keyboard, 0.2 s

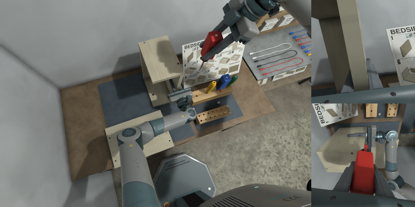R 185 462 378, -44 90 -4, 13 2 -99, 42. L 91 779 468, -32 -2 95, 95 0 32, 18. Base. Camera 1810, 0 94 35, 100 0 0

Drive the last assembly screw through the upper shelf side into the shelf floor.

R> a33 r34 w15 i1 e1 x10 L> x18
